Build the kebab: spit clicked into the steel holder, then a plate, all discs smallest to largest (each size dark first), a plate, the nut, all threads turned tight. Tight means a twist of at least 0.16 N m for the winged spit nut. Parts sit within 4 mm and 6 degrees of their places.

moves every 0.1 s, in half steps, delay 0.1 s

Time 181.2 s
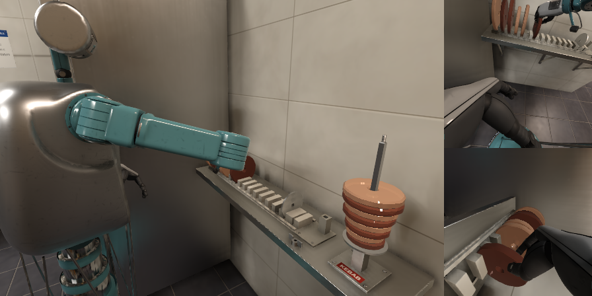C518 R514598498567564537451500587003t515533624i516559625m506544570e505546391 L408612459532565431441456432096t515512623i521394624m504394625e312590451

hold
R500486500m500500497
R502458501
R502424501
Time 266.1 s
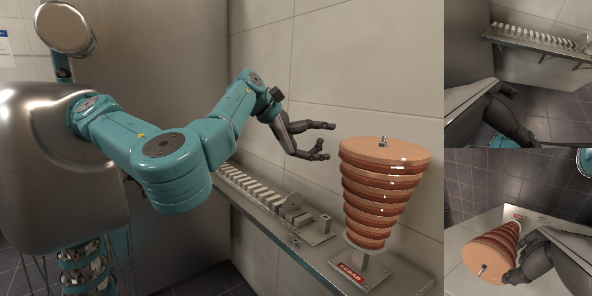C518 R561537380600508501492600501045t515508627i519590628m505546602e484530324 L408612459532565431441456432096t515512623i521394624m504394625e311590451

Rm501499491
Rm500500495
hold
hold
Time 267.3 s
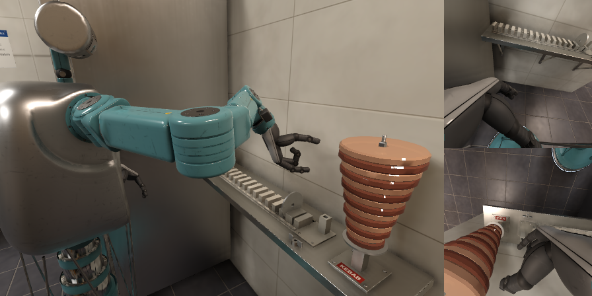C518 R557554396597520489481597514044t515506624i515587626m506544574e494522334 L408612459532565431441456432096t515512623i521394624m504394625e312590451

R490558554529512523500t500512500i500489500
R490550544529510523500t500510500i500489500
R492544538530508522500t500509500i500487500
R494540534532508522500t500508500i500494500e504498506
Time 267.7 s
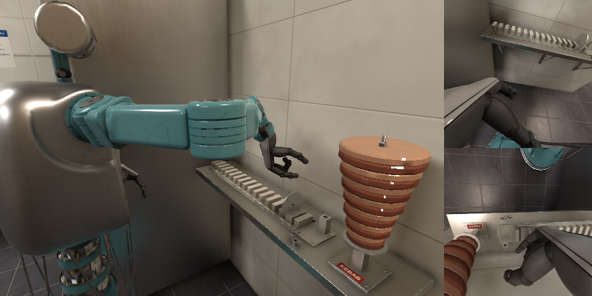C518 R555567407591538486468588535024t515520624i515574626m506544574e499519341 L408612459532565431441456432096t515512623i521394624m504394625e312590451

R494538528532508522500t500502500i500494500e499500497
R494536524532506522500t500503500e498504495
R495534522533506521500t501501499i501495499e496506489
R497532523533506521500t501509498i501490497m500500498
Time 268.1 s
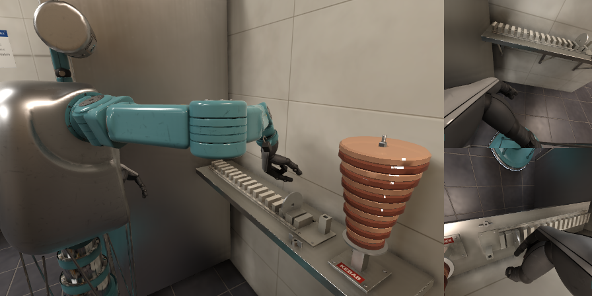C518 R553575413583555492458572556015t515525625i515567626m506543574e499520342 L408612459532565431441456432096t515512623i521394624m504394625e311589451

R496532520533504521500t500501500i500499500m500500501
R497532518533504521500t500505499i500496499m500500499
R497532518533506521500t501507498i501494498m500500497
R497532518533506521500t500499501i500503501m500500501
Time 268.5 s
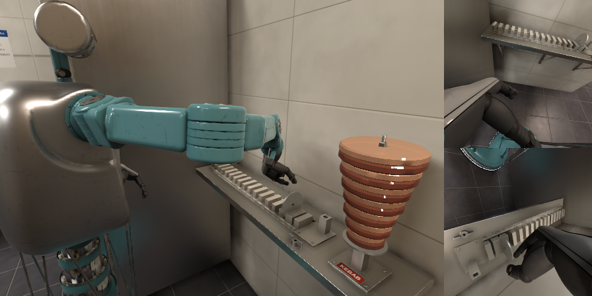C518 R552583418574568503452549572007t515530623i516561624m506543573e498521340 L408612459532565431441456432096t515512623i521394624m504394625e311590451

R495532517533504521500m500500502
R495532517533504521500i499507502m500500502
R497532518533506521500m500500501
R498534521531506520500
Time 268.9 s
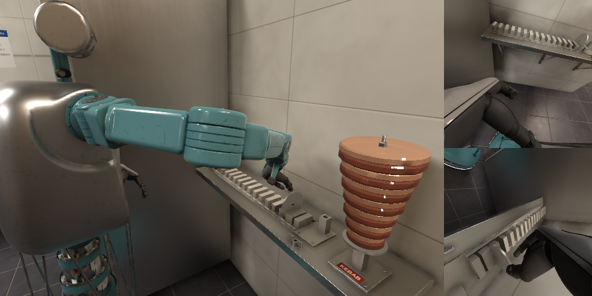C518 R551590423563576517449523583010t515528625i516565626m506543574e498523340 L408612459532565431441456432096t515512623i521394624m504394625e311590451

R502538520529504519500
R507540518524504515500
R508526512516502509500
hold
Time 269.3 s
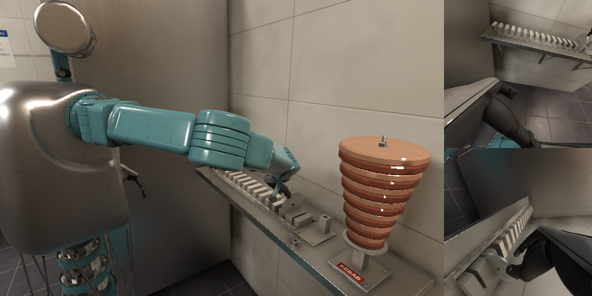C518 R552598427554579529451501587011t515528625i516565626m506543574e500526343 L408612459532565431441456432096t515512623i521394624m504394625e311590451

R499500502
hold
hold
R512518507
R523534512
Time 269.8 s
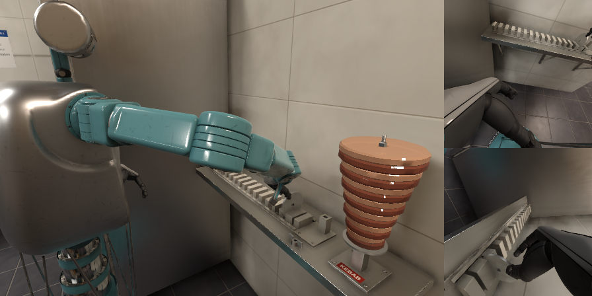C518 R552598427554579531451500587011t515528625i516565626m506543574e500527344 L408612459532565431441456432096t515512623i521394624m504394625e311590451

R523538512
R518528510
hold
R502504501
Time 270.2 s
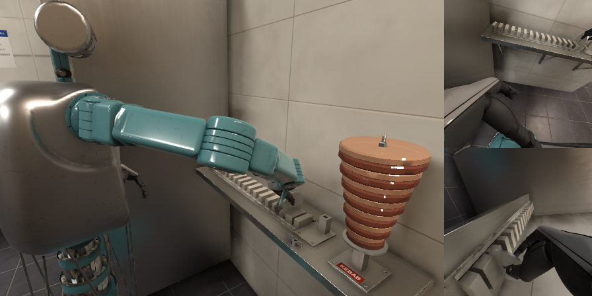C518 R556605430554579531451500587011t515528625i516565626m506543574e503530350 L408612459532565431441456432096t515512623i521394624m504394625e311590451

hold
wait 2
Rt500504500i500497500
Rt500507500i500495500
R502500501i500495500
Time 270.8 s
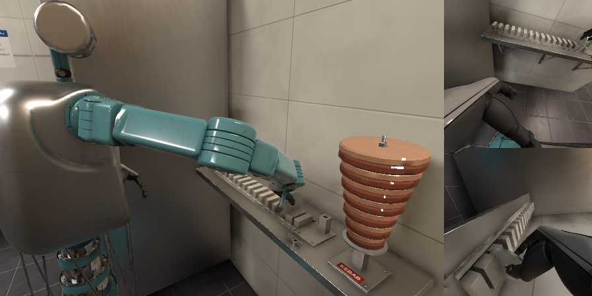C518 R556606430554579531451500587009t515529625i516564626m506543574e503531350 L408612459532565431441456432096t515512623i521394624m504394625e311590451

Rt500506500i500494500
Rt500505500i501494500
Rt500505500i501494500
Rt500505500i501494500
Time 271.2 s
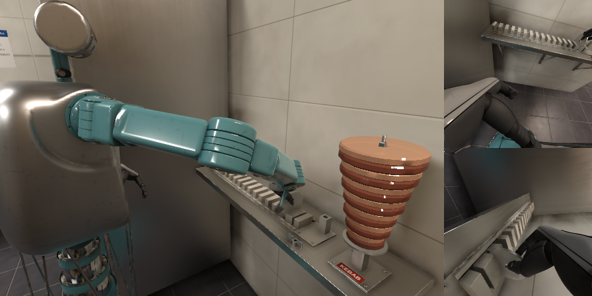C518 R557606430554579531451500587000t515537625i516557626m506543574e503531351 L408612459532565431441456432096t515512623i521394624m504394625e311590451

Ri501494500
Rt501512495i502488495m500500498
Rt502523489i504477488m500500497
Rt504532483i506470482m500500497
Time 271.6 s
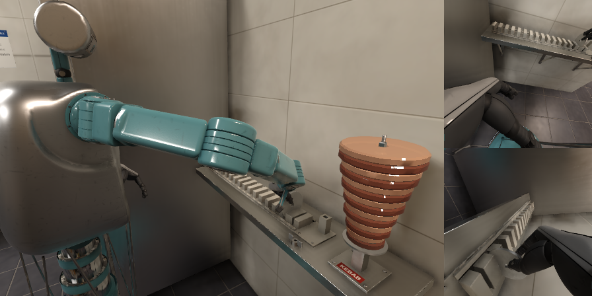C518 R557606430554579531451500587000t515539625i517553626m506543574e503531351 L408612459532565431441456432096t515512623i521394624m504394625e311590451

Rm500500497e497506497
Rm500500497
Rt504530485m500500497
Rm500500497
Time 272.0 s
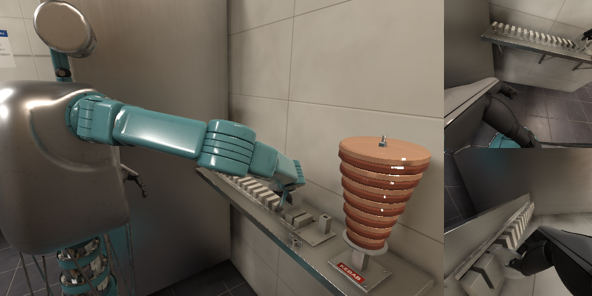C518 R557606430554579531451500587000t515540624i516553625m506543570e503531350 L408612459532565431441456432096t515512623i521394624m504394625e311589451

Re496506494
Rm500500497
hold
R500496500m500500497
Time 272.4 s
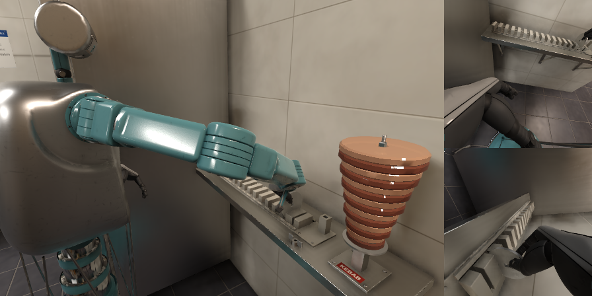C518 R557606430554579531451500587000t515540624i516553625m506544566e502532350 L408612459532565431441456432096t515512623i521394624m504394625e311590451

R500472500
R500440500
R500412500m500501498
R501396498498500499500
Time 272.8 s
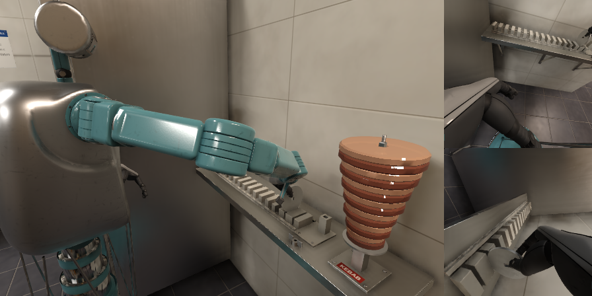C518 R557597430554579531451500587000t515540624i516553625m506544564e502530348 L408612459532565431441456432096t515512623i521394624m504394625e311590451

R503390493491500496500
R509392484483498493500
R513398475477498488500
R517404466470498485500
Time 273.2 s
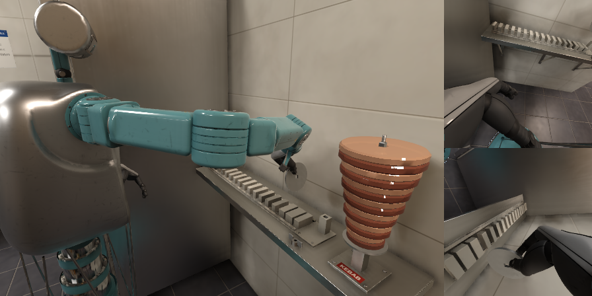C518 R558575427557579525450509586000t515540624i516553625m506545563e500524343 L408612459532565431441456432096t515512623i521394624m504394625e311590451

R518408462465498485500
R518408462463498484500
R518408462463496484500
R518410464463496484500
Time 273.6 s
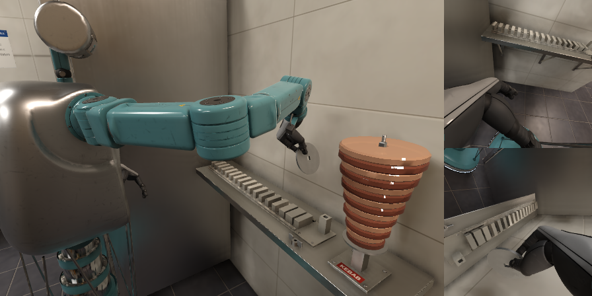C518 R562555418566575507451535580000t515540624i516553625m506545563e500519344 L408612459532565431441456432096t515512623i521394624m504394625e311590451

R518410464463496484500
R518410464463496484500
R518410464463496484500
R517410466463496484500e506458535
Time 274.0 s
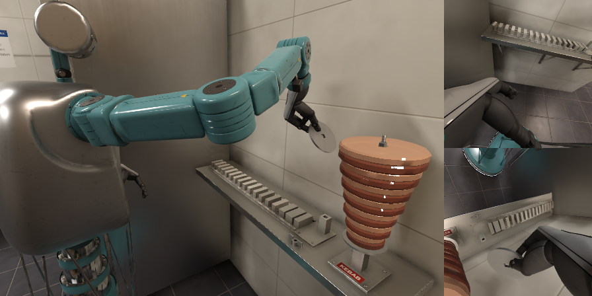C518 R566535410574567490455560566000t515540624i516553625m506545563e502514350 L408612459532565431441456432096t515512623i521394624m504394625e311590451

R517412466463496484500e503450534
R518414464463496484500
R519422460463496484500
R523438458463496484500
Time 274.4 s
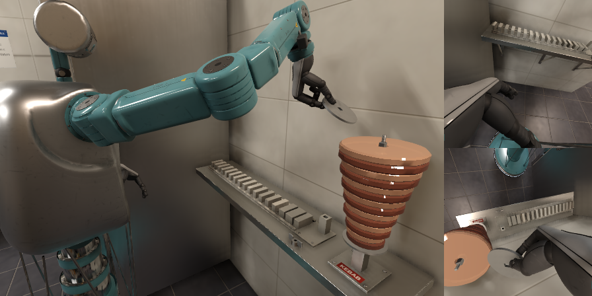C518 R570516401581553476462579548000t515540624i516553625m506545563e503504356 L408612459532565431441456432096t515512623i521394624m504394625e311589451

R527470448463496484500
R530502441465496485500
R531528439471496487500
R527546442474498489500
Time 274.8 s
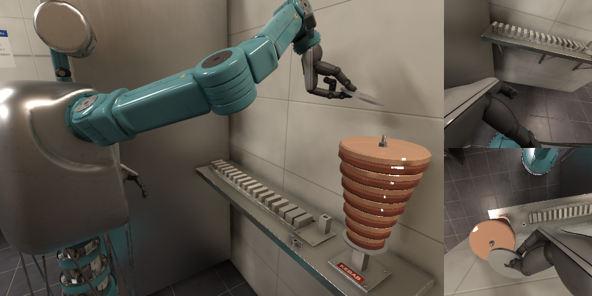C518 R576511389587537467470592525000t515540624i516553625m506545563e503502357 L408612459532565431441456432096t515512623i521394624m504394625e311589451

R526554444476498490500
R524550449480498491500
R515530470488498493500
R505512489
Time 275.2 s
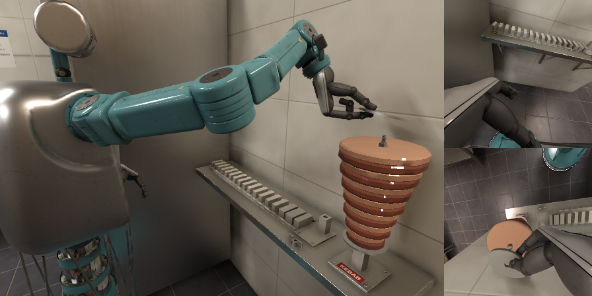C518 R582521377589526463476597510000t515540624i516553625m506545563e502509350 L408612459532565431441456432096t515512623i521394624m504394625e311589451

hold
hold
hold
R500512500504500502500
R501526498508502501500
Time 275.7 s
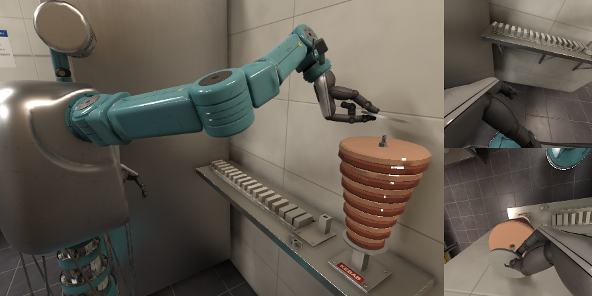C518 R582521377590524463477597509000t515540624i516553625m506545563e501510348 L408612459532565431441456432096t515512623i521394624m504394625e311589451

R502534496511502500500
R502532496511502500500t506530485
R501522498509500499500
R500510500
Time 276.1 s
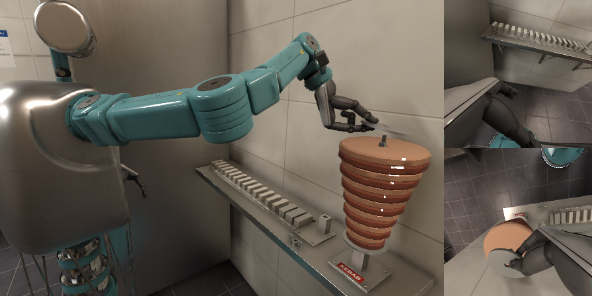C518 R582528376589527464477596516000t515540624i516553625m506545563e501513346 L408612459532565431441456432096t515512623i521394624m504394625e311589451

R500508500
R498512499
R498514499
R500512500
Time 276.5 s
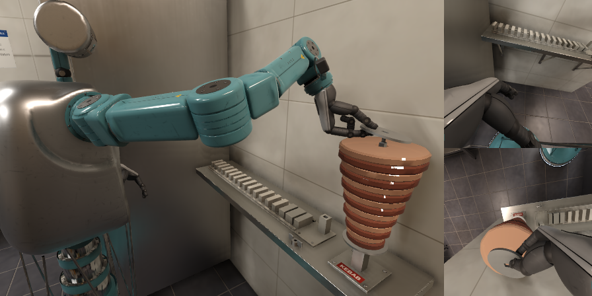C518 R582530376589528465477596518000t515540624i516553625m506545563e500514345 L408612459532565431441456432096t515512623i521394624m504394625e311589451

R500508500
hold
R500500500
hold
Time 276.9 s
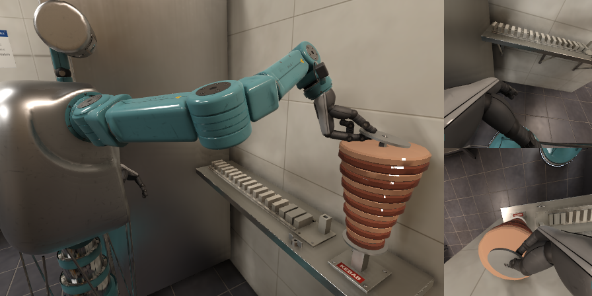C518 R582532376589528465477596518000t515540624i516553625m506545563e500514344 L408612459532565431441456432096t515512623i521394624m504394625e311589451

hold
R500504500500500504500
R502506501502498510500
R502506501505498518500
R502502501507498520500
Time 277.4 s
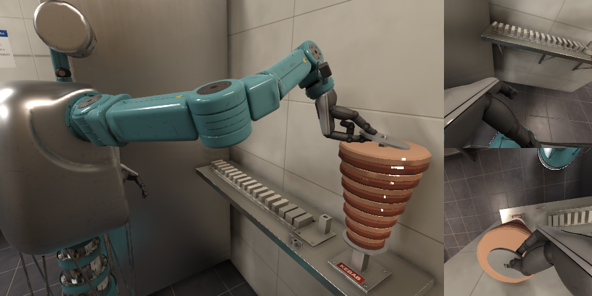C518 R583533376588533466472594518000t515540624i516553625m506545563e500514345 L408612459532565431441456432096t515512623i521394624m504394625e311589451

R501500498505500513500
R500500500502500505500
hold
R500500500
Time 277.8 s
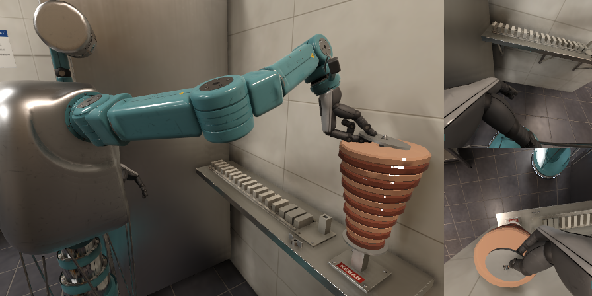C518 R583534376585541467465591521000t515540624i516553625m506545563e501513347 L408612459532565431441456432096t515512623i521394624m504394625e311589451

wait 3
R501502498
hold
hold
R501500498
hold
hold
R500498500t503515494i503484493
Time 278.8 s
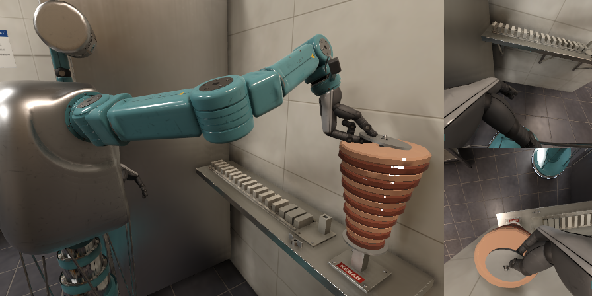C518 R583534376585541467465591521000t515541624i516554625m506545563e501513347 L408612459532565431441456432096t515512623i521394624m504394625e311589451

R499494502t501500500i500499500
R497492501t500499500i500501500
R495494502t500498500i499501499
R488496503t500498500i500501499
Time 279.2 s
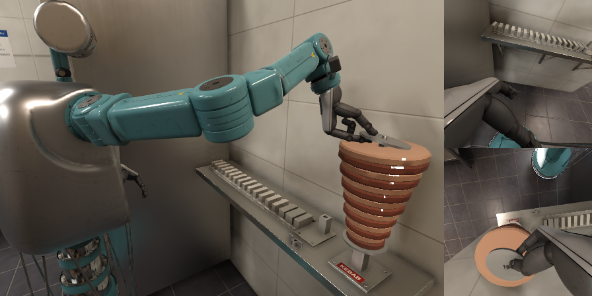C518 R583533376585541467465591521000t515539624i516556626m506545563e501512347 L408612459532565431441456432096t515512623i521394624m504394625e311589451

R485498504t500497500i499502500
R483498504t500493500i499506500m500499504
R482500505t500494500i499506500
R482500505i499506499m500499508
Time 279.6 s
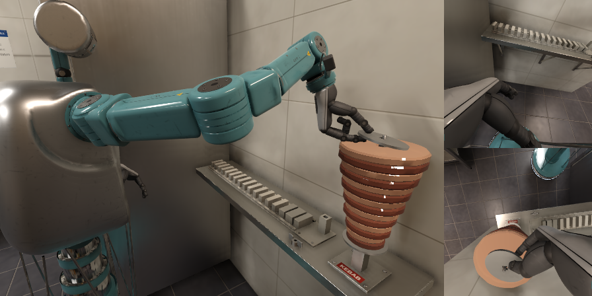C518 R580532377585541467465591521001t515536624i516559626m506544563e501513346 L408612459532565431441456432096t515512623i521394624m504394625e311589451

R485500504
R485500504
R485502504m500500502
R490502502m500500502
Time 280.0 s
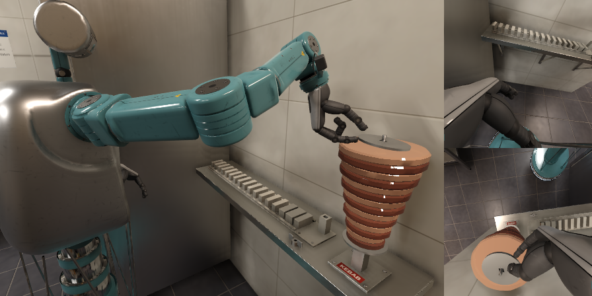C518 R576532378585541467465591521006t515532624i515563624m507543571e500513345 L408612459532565431441456432096t515512623i521394624m504394625e311589451

Ri499502501m500500502
Rm500500502
hold
hold
R485492504500496500500t500492501i499510501
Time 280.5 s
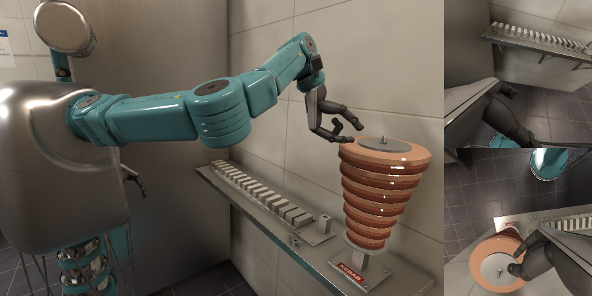C518 R575532378585541467464591521006t515532624i515563625m507543573e500514344 L408612459532565431441456432096t515512623i521394624m504394625e311589451

R468486508502492501500i499512501
R452506510507488505500i500510500
R445538511513488510500i500501500
R449572508520498515500
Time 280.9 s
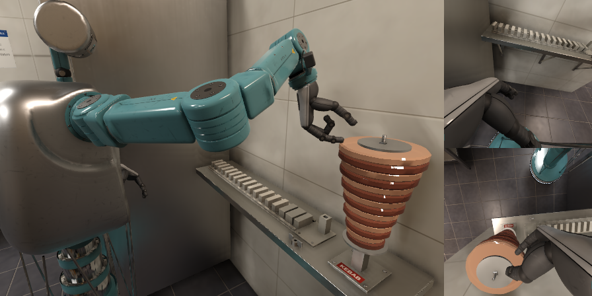C518 R569532380586543473462590521017t515525625i515571626m507543574e498515341 L408612459532565431441456432096t515512623i521394624m504394625e311589451

R456590507524508519500i500497500
R458598506526512520500
R458598506526514520500
R465594506526518520500e478522475
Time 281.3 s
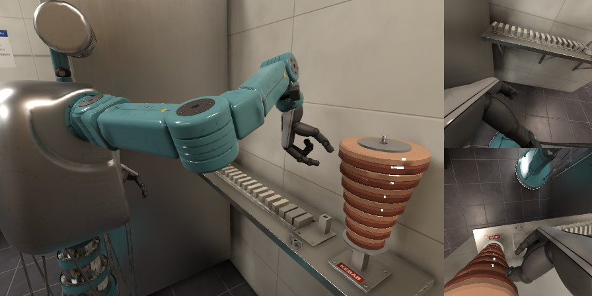C518 R559549382580556478453581536018t515524625i515571626m507543574e493520333 L408612459532565431441456432096t515512623i521394624m504394625e311589451

R474584510526522520500e484520482
R482574512524524519500e491516490 Le502504501
R486564512523526517500
R491556511522528514500
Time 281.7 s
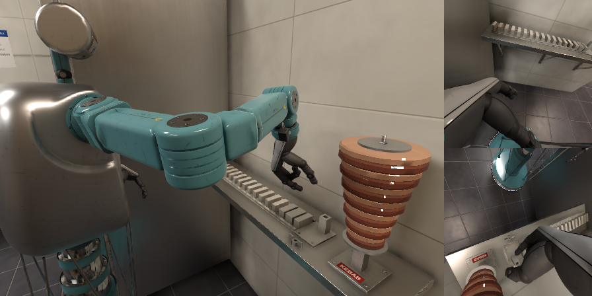C518 R552568384567571478450565557018t515524625i515571626m507543574e490524329 L408612459532565431441456432096t515512623i521394624m504394625e312590451

R493554510521530516500
R499550513521530516500
R501544513520530515500
R503540514519530512500
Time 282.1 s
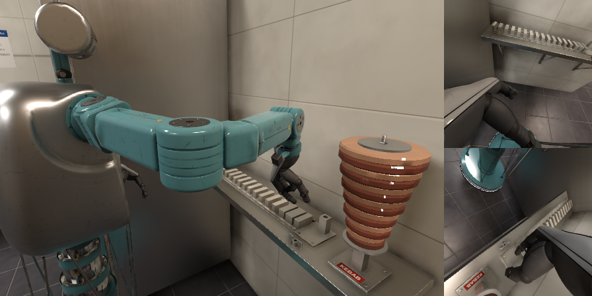C518 R550580386554581477459550576018t515524625i515571626m507543574e490525329 L408612459532565431441456432096t515512623i521394624m504394625e312590451

R503538514519532512500
R505536513519532512500
R507534514518532514500
R508532512517532512500
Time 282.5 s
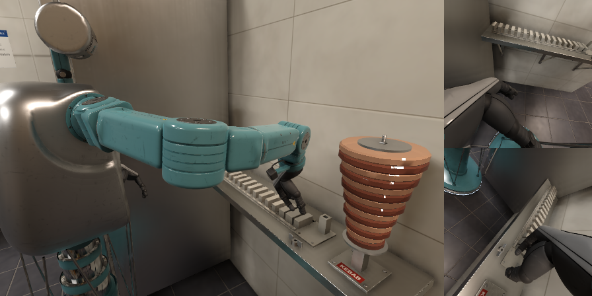C518 R550589389540589477474535590018t515524625i515571626m507543574e491525330 L408612459532565431441456432096t515512623i521394624m504394625e312590451

R508532512517532512500
R508532512517532512500
R510530513516532513500
R510530513516532513500
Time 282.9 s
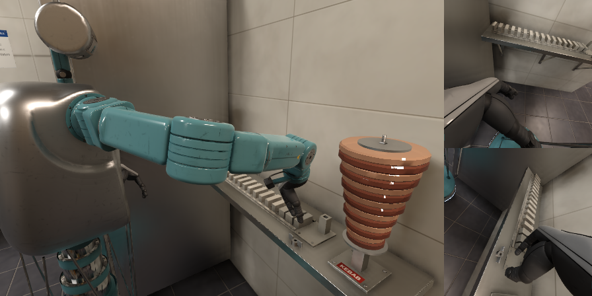C518 R551596392527594480494522597018t515524625i515571626m507543574e493525332 L408612459532565431441456432096t515512623i521394624m504394625e312590451

R510532513517534512500
R510530513517534512500
R509530510517532512500
R509530510517532512500
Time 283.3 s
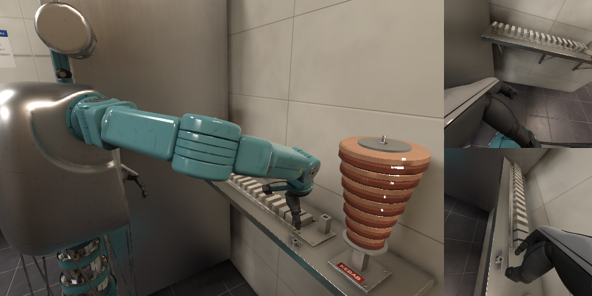C518 R553603395513598487517511598018t515524625i515571626m507543574e495526335 L408612459532565431441456432096t515512623i521394624m504394625e312590451

R508534512517532512500e513500516
R509540510515530511500
R507542509513524510500
R503532503508514506500
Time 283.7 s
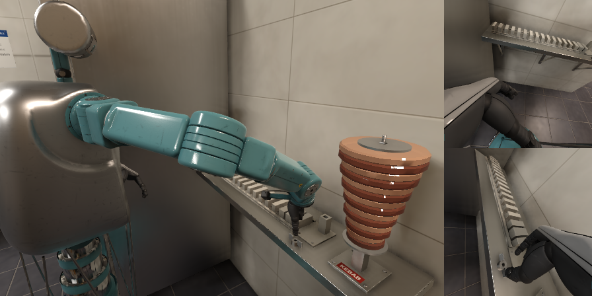C518 R554610398502600497539502592018t515524625i515571626m507543574e497526339 L408612459532565431441456432096t515512623i521394624m504394625e311590451

hold
hold
hold
hold
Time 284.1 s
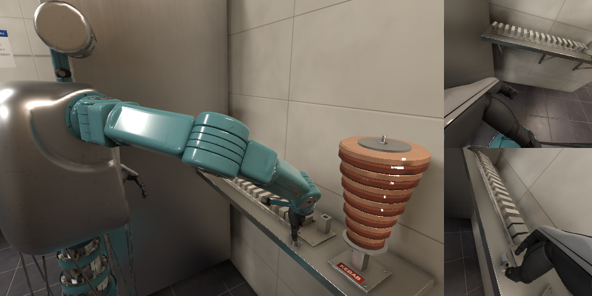C518 R555614399500600501545500590018t515524625i515571626m507543574e498527340 L408612459532565431441456432096t515512623i521394624m504394625e311590451

hold
R500524500
R500544500
R500544500
R500528500
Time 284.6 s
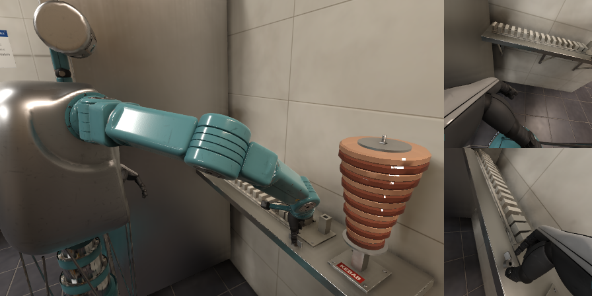C518 R555619399500600500544500590018t515524625i515571626m507543574e499529343 L408612459532565431441456432096t515512623i521394624m504394625e311590451

R501514498
hold
hold
Rt500504500i500496500
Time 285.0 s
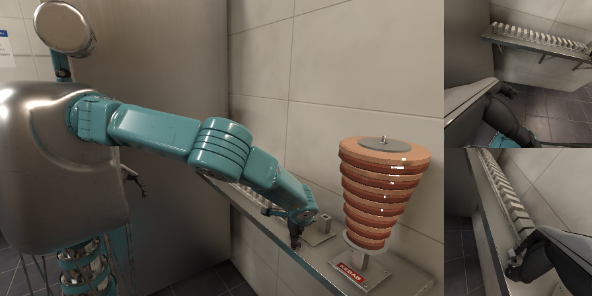C518 R555622399500600500544500590018t515523625i515571626m507543574e500530344 L408612459532565431441456432096t515512623i521394624m504394625e311590451

Rt500506500i500494500
Rt500507500i500494500
Rt500507499i501493499
R499504502500500500500t500507499i501493500
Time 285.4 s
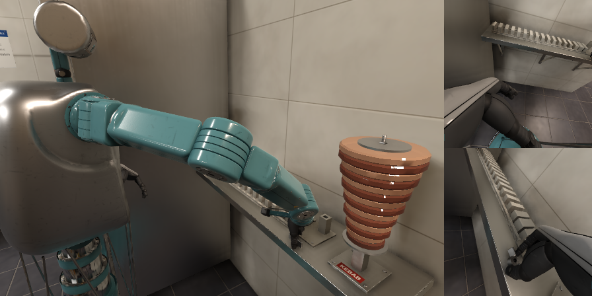C518 R555622398500600500544500590012t515527625i515565626m507543574e500530344 L408612459532565431441456432096t515512623i521394624m504394625e311590451

Rt500507499
Rt500504499i500498499
Rt501510497i501493497m500500498
Rt501515495i502488495m500500497
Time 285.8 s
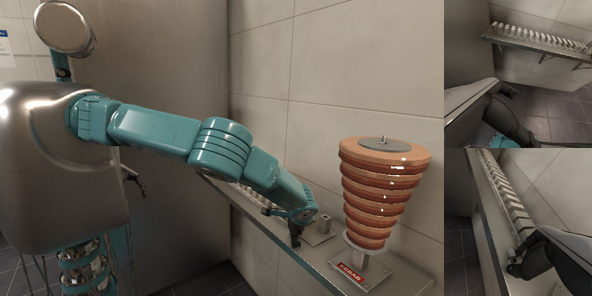C518 R555622398500600500544500590008t515529625i516562626m507543574e500530344 L408612459532565431441456432096t515512623i521394624m504394625e311590451

Rt501517495i502486495m500500497
Ri502485495m500500497
R499502502m500500497
Rm500500497
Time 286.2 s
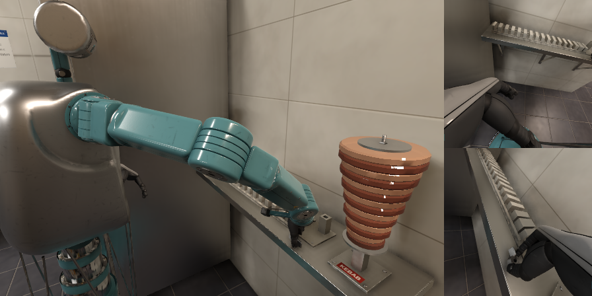C518 R555622398500600500544500590006t515531624i515561625m507543570e500530344 L408612459532565431441456432096t515512623i521394624m504394625e311590451

Rm500500497
hold
Rm500500497
R499500502
R499490502m500500497
R499472502
